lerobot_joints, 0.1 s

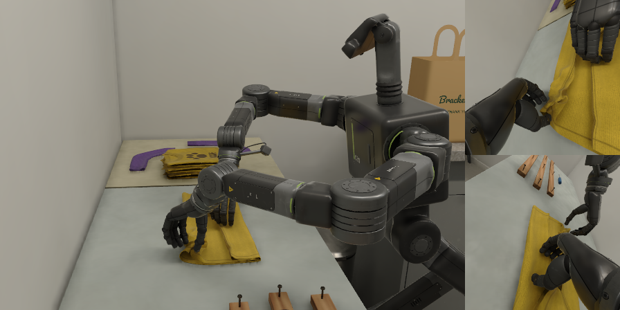R joints 102 35 -101 105 94 -44 -6, 467 -13 26, 0 0 -100, 26 97 -1, 49, tips 15 15 124, 21 79 125, 4 79 125, -13 79 122, -27 82 109. L joints 96 46 -91 92 88 -50 -2, 584 152 39, 2 0 -100, -67 74 -1, 29, tips 15 -25 124, 21 -69 125, 4 -70 125, -13 -70 122, -28 -72 109. Torso joints 190. Base. Camera 607 1147 587, -12 -94 -31, -99 12 1
{"right_j1.pos": 102.0, "right_j2.pos": 34.5, "right_j3.pos": -101.1, "right_j4.pos": 105.4, "right_j5.pos": 93.8, "right_j6.pos": -43.8, "right_j7.pos": -6.0, "right_grip.pos": 51, "right_thumb_x.pos": 14.8, "right_thumb_y.pos": 14.9, "right_thumb_z.pos": 124.4, "right_index_x.pos": 21.2, "right_index_y.pos": 78.9, "right_index_z.pos": 125.2, "right_middle_x.pos": 3.7, "right_middle_y.pos": 79.0, "right_middle_z.pos": 125.3, "right_ring_x.pos": -12.7, "right_ring_y.pos": 79.4, "right_ring_z.pos": 121.7, "right_little_x.pos": -27.2, "right_little_y.pos": 81.8, "right_little_z.pos": 109.1, "left_j1.pos": 95.9, "left_j2.pos": 45.7, "left_j3.pos": -90.6, "left_j4.pos": 92.2, "left_j5.pos": 88.0, "left_j6.pos": -49.9, "left_j7.pos": -1.9, "left_grip.pos": 31, "left_thumb_x.pos": 14.8, "left_thumb_y.pos": -24.9, "left_thumb_z.pos": 124.4, "left_index_x.pos": 21.0, "left_index_y.pos": -68.7, "left_index_z.pos": 124.9, "left_middle_x.pos": 4.2, "left_middle_y.pos": -69.6, "left_middle_z.pos": 125.2, "left_ring_x.pos": -12.8, "left_ring_y.pos": -70.3, "left_ring_z.pos": 121.9, "left_little_x.pos": -27.7, "left_little_y.pos": -72.0, "left_little_z.pos": 109.2, "t1.pos": 189.6, "forward.pos": 0.0, "left.pos": 0.0, "turn_left.pos": 0.0}

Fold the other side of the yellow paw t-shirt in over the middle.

{"right_j1.pos": 101.8, "right_j2.pos": 34.5, "right_j3.pos": -101.2, "right_j4.pos": 105.3, "right_j5.pos": 93.5, "right_j6.pos": -43.6, "right_j7.pos": -6.0, "right_grip.pos": 51, "right_thumb_x.pos": 14.9, "right_thumb_y.pos": 14.9, "right_thumb_z.pos": 124.4, "right_index_x.pos": 21.2, "right_index_y.pos": 78.6, "right_index_z.pos": 125.2, "right_middle_x.pos": 3.7, "right_middle_y.pos": 78.2, "right_middle_z.pos": 125.3, "right_ring_x.pos": -12.0, "right_ring_y.pos": 79.0, "right_ring_z.pos": 121.7, "right_little_x.pos": -27.0, "right_little_y.pos": 81.8, "right_little_z.pos": 109.1, "left_j1.pos": 95.9, "left_j2.pos": 45.7, "left_j3.pos": -90.5, "left_j4.pos": 92.2, "left_j5.pos": 88.0, "left_j6.pos": -49.9, "left_j7.pos": -1.9, "left_grip.pos": 31, "left_thumb_x.pos": 14.7, "left_thumb_y.pos": -24.6, "left_thumb_z.pos": 124.4, "left_index_x.pos": 21.0, "left_index_y.pos": -68.8, "left_index_z.pos": 124.9, "left_middle_x.pos": 4.1, "left_middle_y.pos": -69.5, "left_middle_z.pos": 125.2, "left_ring_x.pos": -12.9, "left_ring_y.pos": -70.2, "left_ring_z.pos": 122.0, "left_little_x.pos": -27.6, "left_little_y.pos": -72.2, "left_little_z.pos": 109.2, "t1.pos": 189.6, "forward.pos": 0.0, "left.pos": 0.0, "turn_left.pos": 0.0}
